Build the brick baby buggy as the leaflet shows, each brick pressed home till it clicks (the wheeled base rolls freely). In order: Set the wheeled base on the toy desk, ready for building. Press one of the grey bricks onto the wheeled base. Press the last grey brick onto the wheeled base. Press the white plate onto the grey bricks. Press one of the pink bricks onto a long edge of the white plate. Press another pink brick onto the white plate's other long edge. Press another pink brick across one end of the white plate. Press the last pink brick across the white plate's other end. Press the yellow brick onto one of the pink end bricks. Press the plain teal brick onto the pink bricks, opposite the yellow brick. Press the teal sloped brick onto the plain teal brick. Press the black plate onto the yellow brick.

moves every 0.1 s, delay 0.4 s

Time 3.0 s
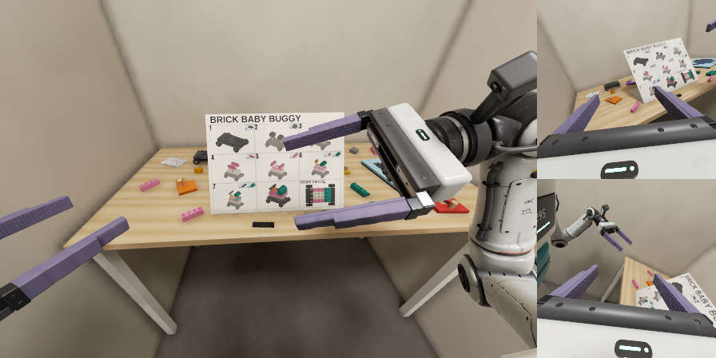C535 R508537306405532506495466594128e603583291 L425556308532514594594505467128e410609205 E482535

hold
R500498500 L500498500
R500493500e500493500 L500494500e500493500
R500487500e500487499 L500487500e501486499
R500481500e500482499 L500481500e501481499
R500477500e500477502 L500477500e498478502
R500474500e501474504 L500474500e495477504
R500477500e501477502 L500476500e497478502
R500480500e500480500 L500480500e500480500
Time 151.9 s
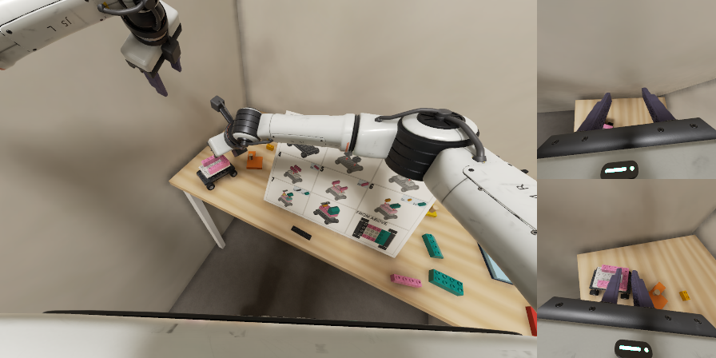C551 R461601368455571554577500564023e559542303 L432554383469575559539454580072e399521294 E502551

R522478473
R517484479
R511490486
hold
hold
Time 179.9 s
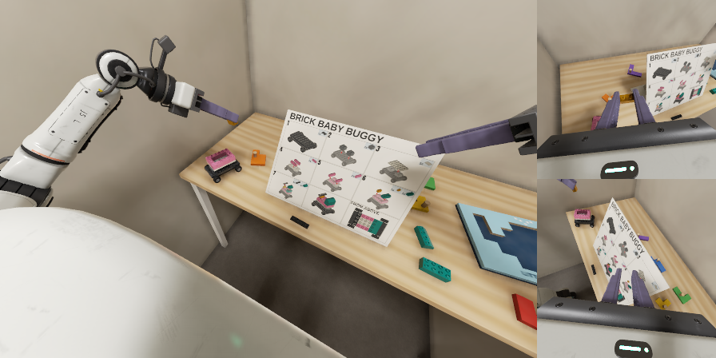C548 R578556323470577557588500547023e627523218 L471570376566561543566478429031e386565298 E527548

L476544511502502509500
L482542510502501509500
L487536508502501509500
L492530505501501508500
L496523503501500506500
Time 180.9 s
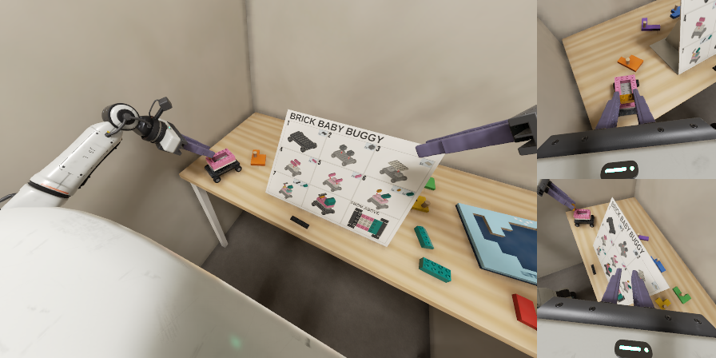C548 R578556322470577557588500547023e627523217 L447606380553574541562499421031e384575285 E527548

L500504500
L499508499
L499506499
hold
hold
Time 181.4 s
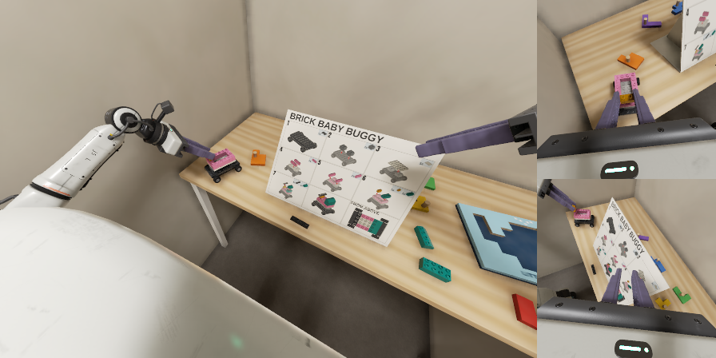C548 R578556322470577557588500547023e627523218 L447608380553574541562500421031e385576284 E527548

hold
hold
L500500501
hold
L500500501
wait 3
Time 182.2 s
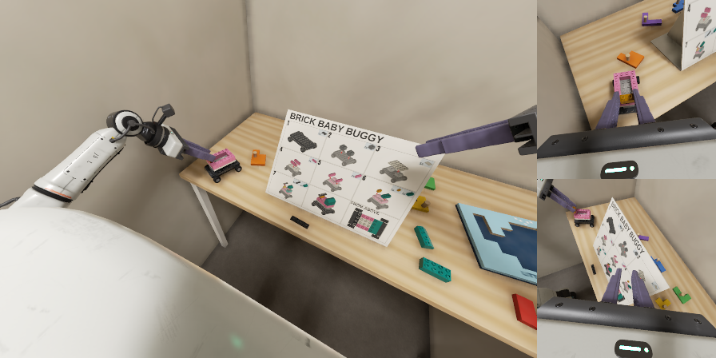C548 R578556322470577557588500547023e627523218 L447610380553574541562500421031e385576284 E527548

hold
L500501500
L500502500499500500500
L500504500
L500503500
L500505499
L500508498500500501500
L499511498499500502500
L499515497497500502500
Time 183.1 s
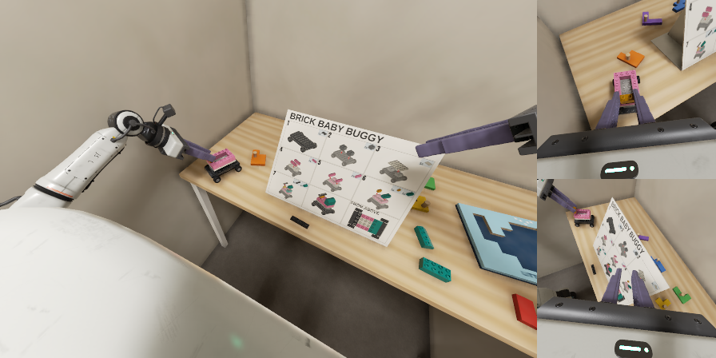C548 R578556322470577557588500547023e627523218 L447611380553575541562499421031e385576284 E527548

L499517497
L498519496497501503500
hold
L499518496
L499515497
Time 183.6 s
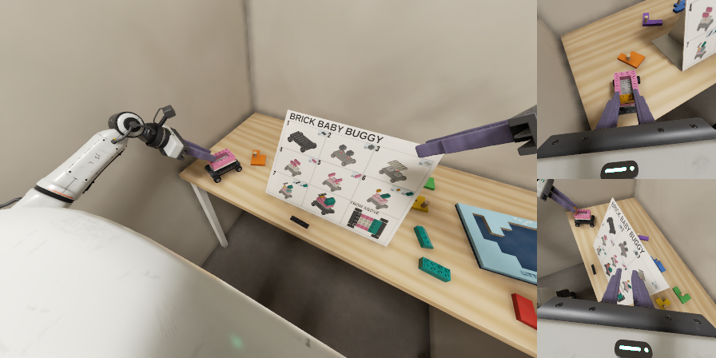C548 R578556323470577557588500547023e627524218 L447611381553574542562500422031e385577284 E527548

L500512498498500502500
L500510498499500501500
L500508498
hold
hold
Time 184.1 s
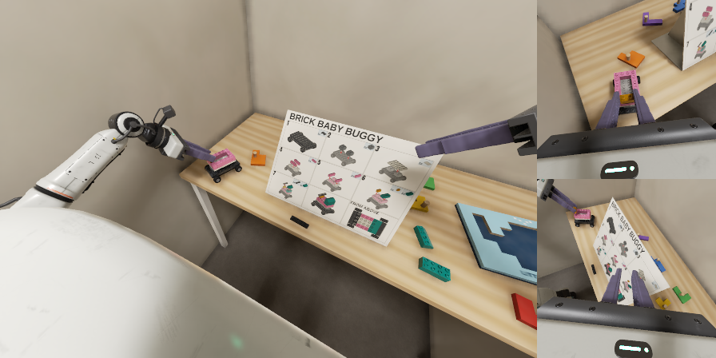C548 R578556323470577557588500547023e627524218 L447611381552574541562500421031e385576285 E527548

hold
hold
L500502498
L500497498
L500495500
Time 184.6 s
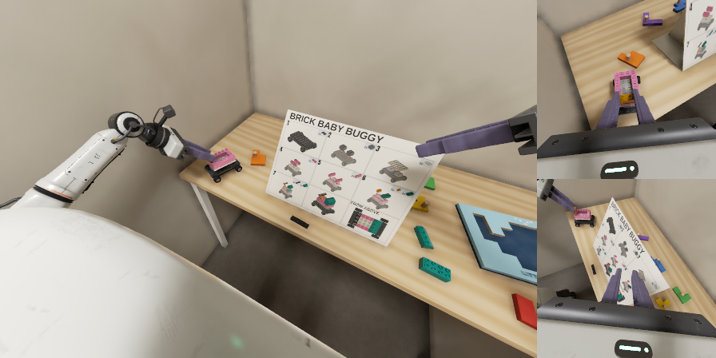C548 R578556323470577557588500547023e627523218 L447611381552574542562500422031e385577284 E527548

L500496500
hold
L501501499
L501502499
hold
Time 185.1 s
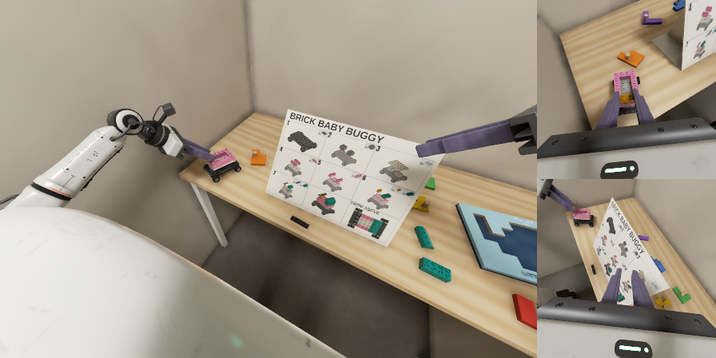C548 R578556322470577557588500547023e627523218 L447610380552575541562500421031e384575284 E527548

hold
hold
hold
L500500501
L500500502
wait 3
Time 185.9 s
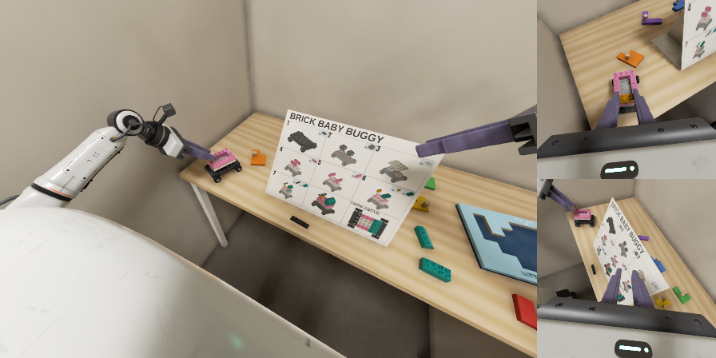C548 R578556322470577557588500547023e627523218 L447610380552575541562500421031e384576284 E527548

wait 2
L500501500
L500502500501500499500
L500504500
L500504500
L499505500499500501500
L499508499498500502500
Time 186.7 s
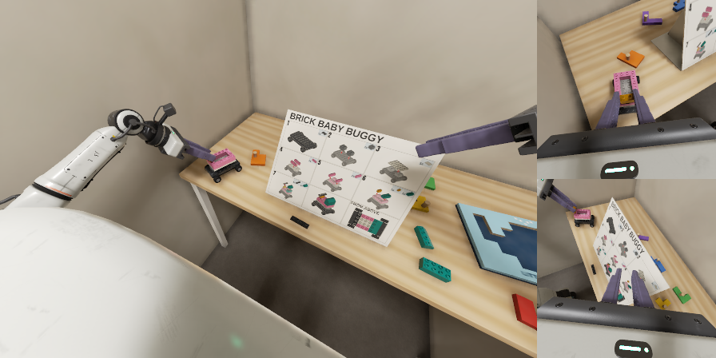C548 R578556322470577557588500547023e627523217 L447610380552575541562500421031e385575284 E527548

L499511498497500502500
L498515498e503504501
L498517498497500502500e503505500
L498518497496500502500
L498519498
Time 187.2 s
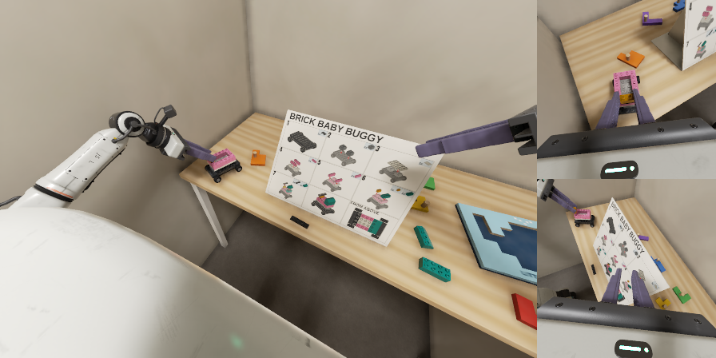C548 R578556323470577557588500547023e627523218 L447611381552575541562500421031e385576284 E527548

L498518498
L498515498497500501500
L499512499498500501500
L499509499
L499508500498500501500
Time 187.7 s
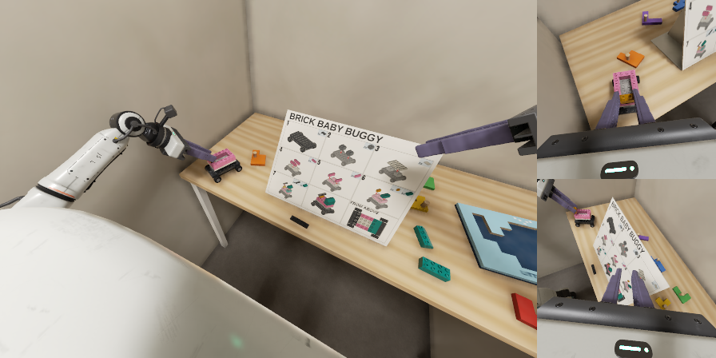C548 R577556323470576557588500547023e626524218 L447611381552575541562500421031e385577285 E527548

hold
hold
hold
L499502499
L499497499
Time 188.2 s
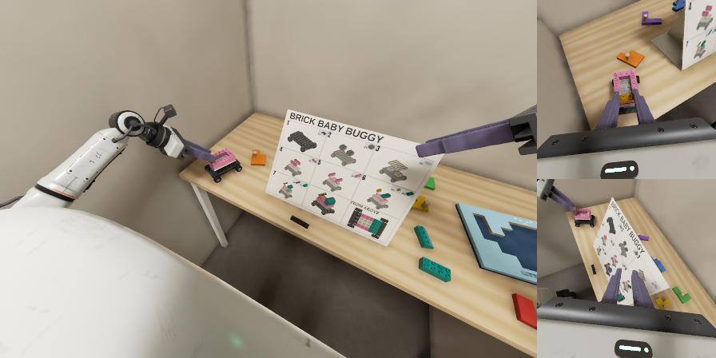C548 R578556323470577557588500547023e627523218 L447611380552575541561500421031e385577285 E527548

L500495500
hold
L500500500
L500502500
L500502500
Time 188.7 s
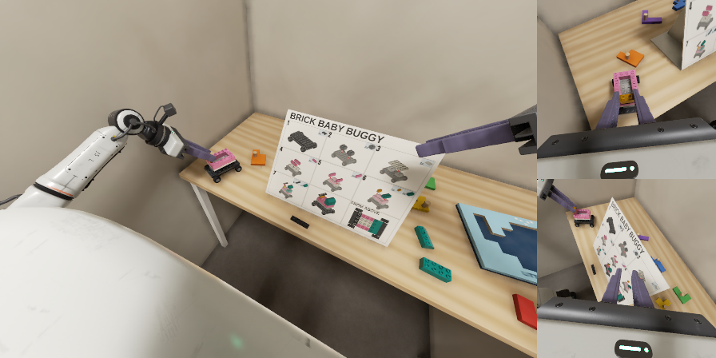C548 R578556322470577557588500547023e627523217 L447610380552576540562499421031e385576285 E527548

hold
hold
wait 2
L500501500
L499503500500500501500
L499504500
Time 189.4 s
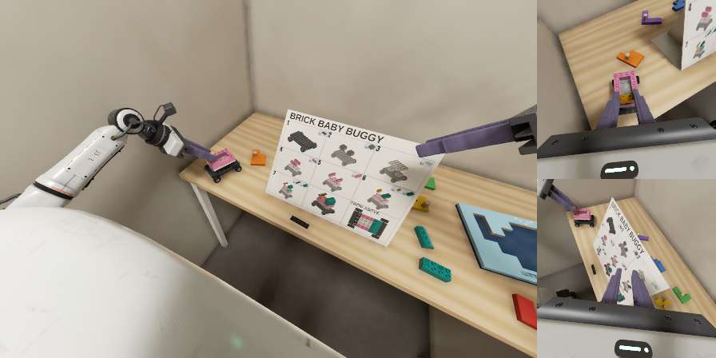C548 R578556322470577557588500547023e627523218 L447610380552576540562499421031e385576285 E527548

L500504500
L500505499
L499508499499500500500
L499512498
L499516498497500501500
L499518497496500502500
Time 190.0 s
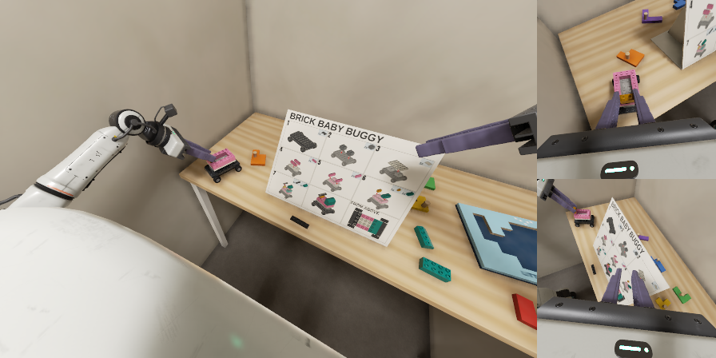C548 R578556323470577557588500547023e627523218 L447611380551576540562500421031e385576285 E527548

L499515498
hold
hold
L499512498
L499508499498500501500
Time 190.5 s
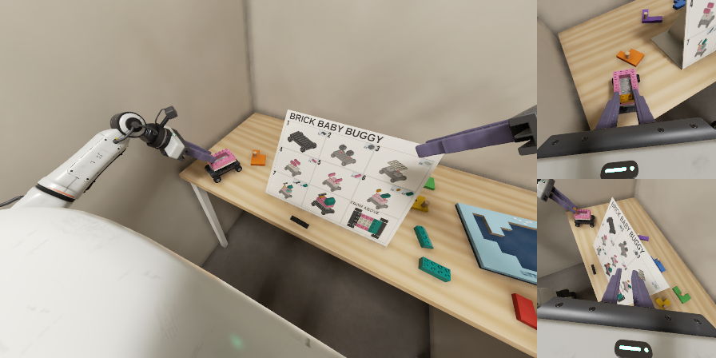C548 R578556323470577557588500547023e627524218 L447612380552575540562500421031e385576285 E527548

L499505500499500501500
L500504500
L500503500499500500500
hold
hold
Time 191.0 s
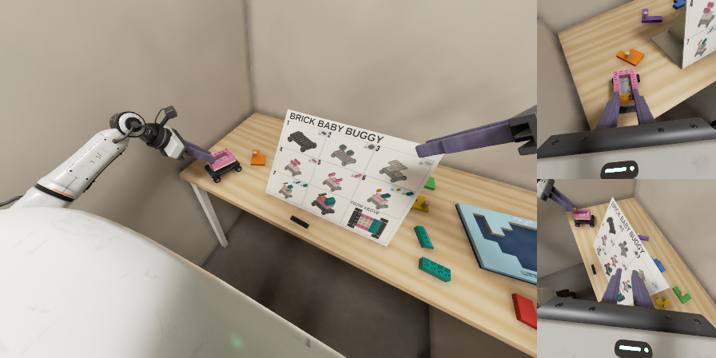C548 R578556323470577557588500547023e627523218 L447612380552576540562500421031e385576285 E527548

R501502500500499500521
R506509495500497500500 L500501500500500500500
R513518489501494500500 L500500501500500500510
R518526483501492501500 L500499501500500500509
R523532479500491501500 L500498501
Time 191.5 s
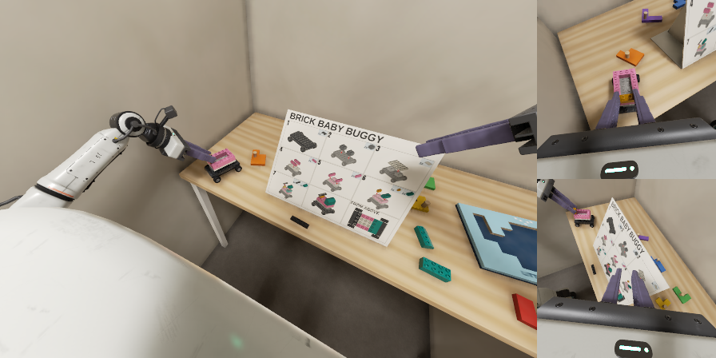C548 R578556323470577557588500547023e627523218 L447612380552576540562499421031e385576285 E527548

R525535477500491501500 L500491500
R525536477501492501500 L500483499
R525536477501492500500 L499477494
R525536476500492500500 L498475488
R525535476500492500500 L497486477
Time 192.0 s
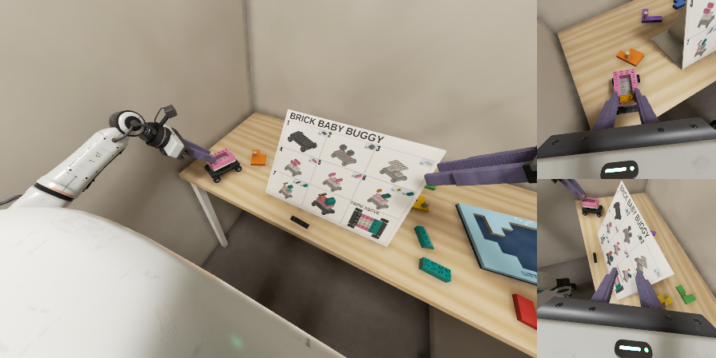C548 R587569314462576553581500558044e629531208 L447611380552576540562499421041e385576285 E527548

R524536477500492500500 L495499468500500501500
R524536478500492500500 L494505470
R524537478501492500500 L495506479
R523538478501492500500e499506495 L498505489
R522538479500492500500e500506501 Le502503499
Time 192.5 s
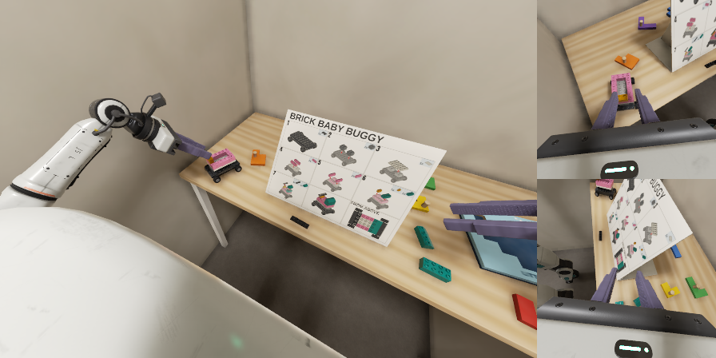C548 R601588301453574548572500570044e629538195 L446602372551576540562500421040e382574282 E527548

R519536482500492500500e500508506 L500500500
R514534486500493500500 L500500500499500500500
R508527491500495500500
R502519496500496500500 L500501500
R500510499
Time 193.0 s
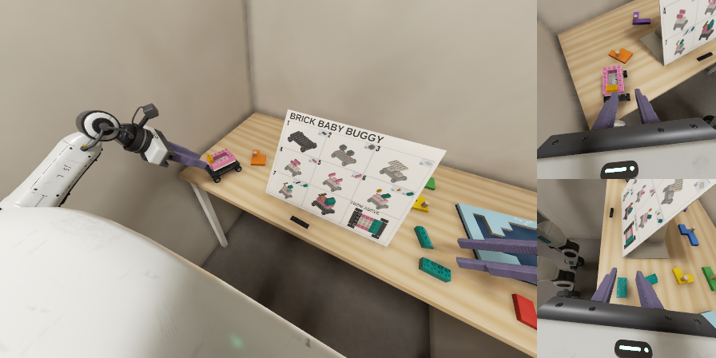C548 R613609289446573541560500580044e629543191 L444603365551576540562500421040e382578273 E527548

hold
hold
hold
R496511504
R491522507
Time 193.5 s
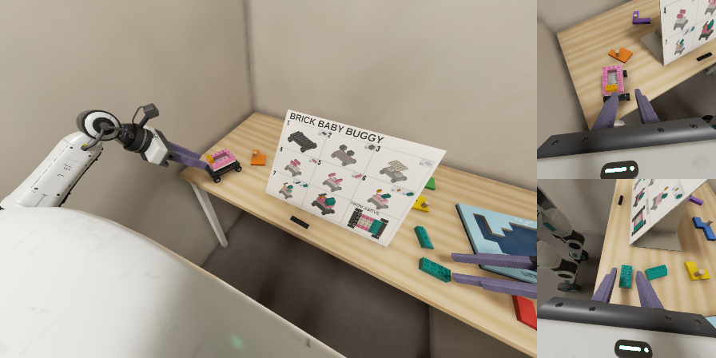C548 R616620286442573537554500584044e628547195 L444604364551576540562500421040e382578273 E527548

R491524506
R493519505
R496512503
R497507502
hold
hold
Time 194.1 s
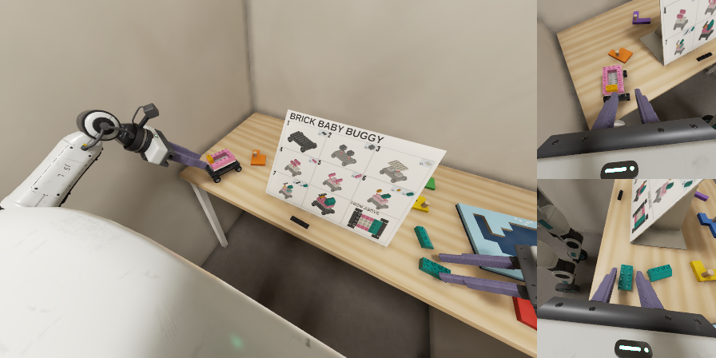C548 R613627288442573537554500584044e628550198 L444603364551576540562500421040e382578273 E527548

R500500500500500500460
R500500500500500500460
R500500500500500500460
hold
R500500500500500500490
R500500500500500500490
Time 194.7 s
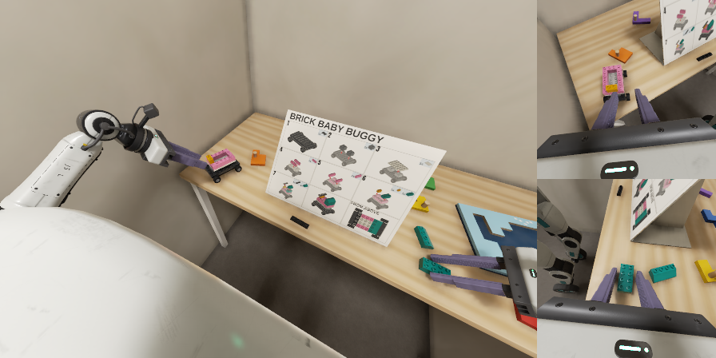C548 R612631289443573537554500584044e628552199 L444603364551576540562500421040e382578273 E527548

R500500500500500500490
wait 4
R500491499500501500500
R500481497500503500500
R498474489500506499500
R493472479499509499500
R490473470499512500500
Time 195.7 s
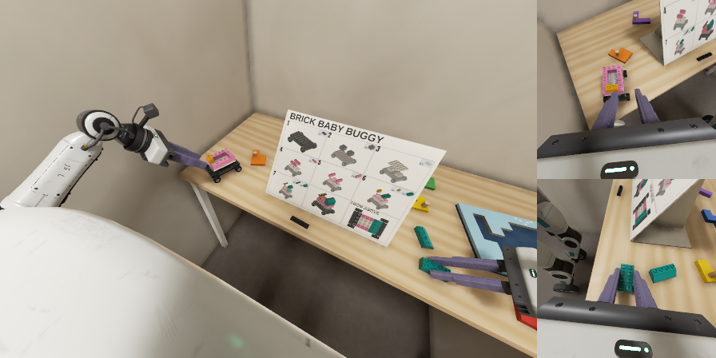C548 R612631289443573537554500584030e628552199 L444604364551576540562500421040e382578273 E527548

R489475465499513500500
R488477462499514500500
R487478461499514500500
R487479461499514500500e472478449
R488481463499514500500
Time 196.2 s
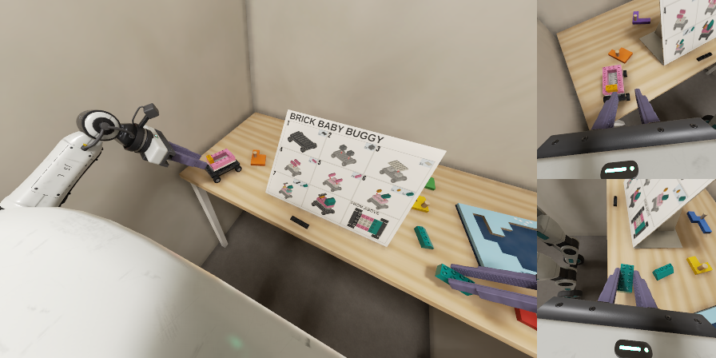C548 R609616278451575545568500574030e627543182 L444604364551576540562500421040e382578273 E527548

R491486471499511500500
R494491481499508500500
R497496492499505500500
hold
hold
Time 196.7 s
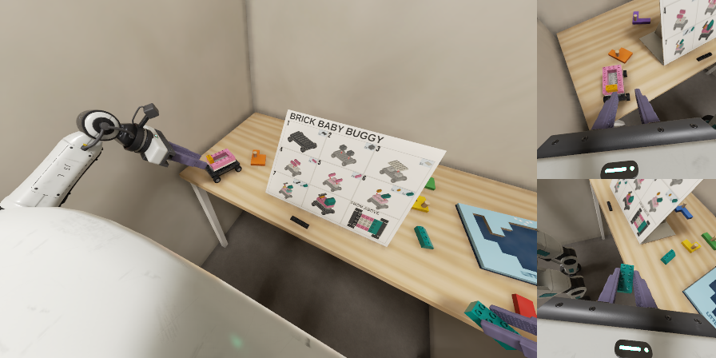C548 R603605258466576556585500552030e613530153 L444603365551576540562500421040e382578273 E527548

hold
L509492498500503500500
L520484496500505500500
L532481494500507501500
L542483492500508500500
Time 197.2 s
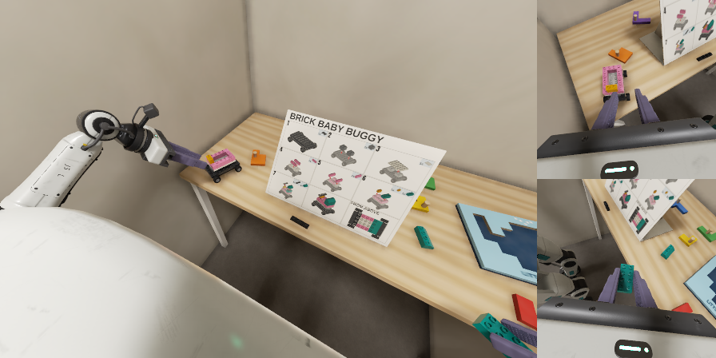C548 R602603254470577557588500547030e607526147 L444603364551576540562500421040e382578273 E527548

L547485491500508499500
R500500499 L548487490500508499500
L548488491500508500500e506483530
L548489491500508500500e513489532
L548489491500508499500e522500532
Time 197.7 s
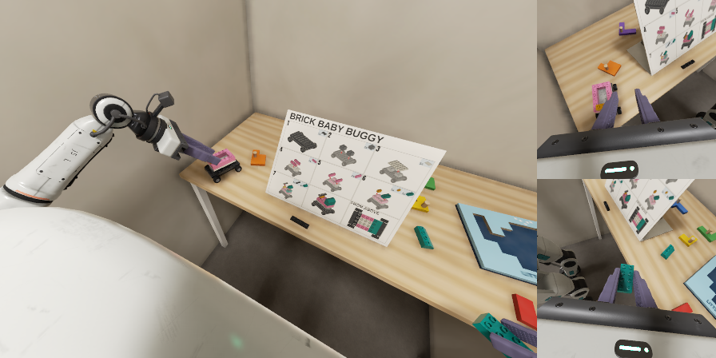C548 R602603254470577557588500547030e607526147 L460595361555577534553500415040e381573281 E527548

L549489490500508499500e530511531
L550489491500508499500e538516531
L549489491500508499500e541516529
L548490490500508499500
L548490490500508499500
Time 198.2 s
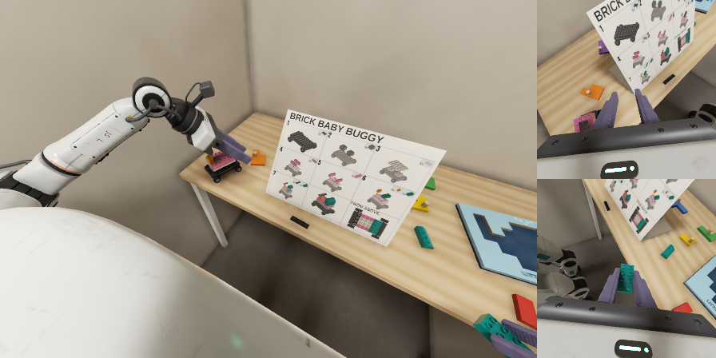C548 R602603254470577557588500547030e607526147 L486589356559577525539500408040e387565298 E527548

L548490491501508500500
L545491491501509500500
L536493492500508499500
L526495495500506499500
L513497497
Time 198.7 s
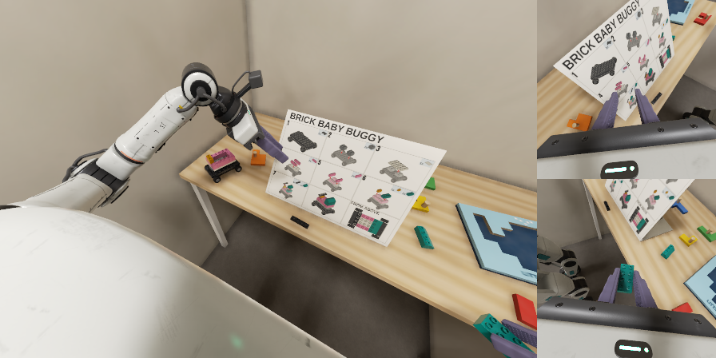C548 R602603254470577557588500547030e607526147 L513584351562577516525500403040e410572314 E527548

L504499499500501500500
hold
hold
B500500501
B500500507
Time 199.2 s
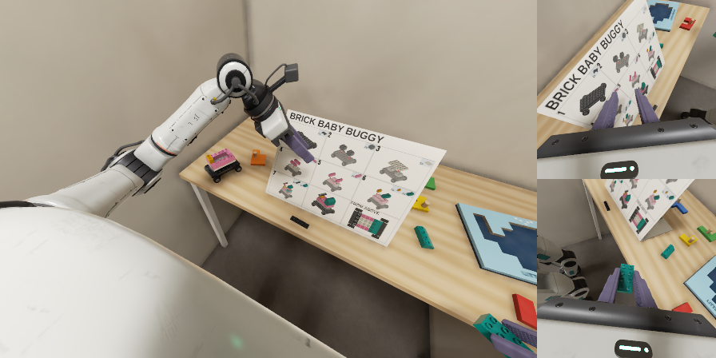C548 R602603254470577557588500547030e607526147 L528581348563577509514500401040e426572321 E527548

B500500519
R500500501 L499500501 B500500532
L498500501 B500500544
R500500501 B500500555
B500500563
R499500501 B500500569
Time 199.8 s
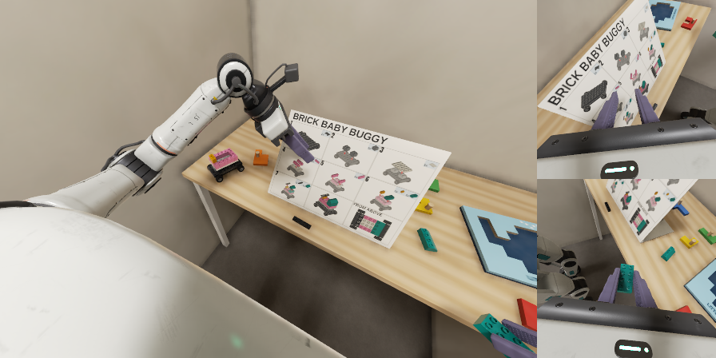C548 R602603254470576557588500547030e607526147 L528581348563577509514500401040e426572321 E527548

L499500500 B500500573
R500500500500499500500 B500500573
B500500571
B500500567
B500500560
